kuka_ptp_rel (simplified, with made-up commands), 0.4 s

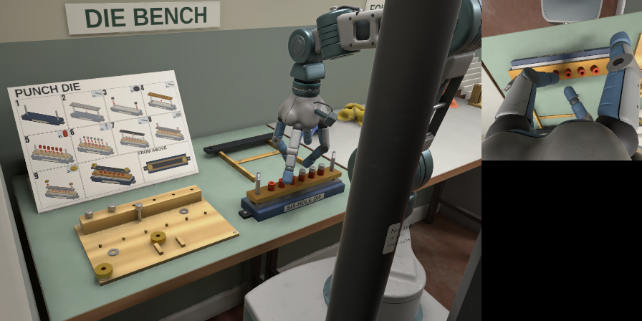R joints 41 -54 -18 131 1 66 -35, 413 -60 107, 0 -1 -100, 69 73 0, 20, tips 0 -20 157, 108 0 150, 0 19 157, -110 0 150. Torso joints 497. Base. Camera -296 411 514, 81 -37 -44, -40 -92 4

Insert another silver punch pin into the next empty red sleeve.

PTP_REL {A1 -12.95, A2 -4.62, A3 3.16, A4 -3.99, A5 -1.13, A6 0.78, A7 3.25}
GRIP(22.1)
SET_thumb({thumb_x 0.0, thumb_y -0.7, thumb_z 1.0})
SET_index({index_x 9.1, index_y 0.0, index_z -7.1})
SET_middle({middle_x 0.0, middle_y 1.3, middle_z 1.0})
SET_ring({ring_x -7.0, ring_y 0.0, ring_z -6.0})
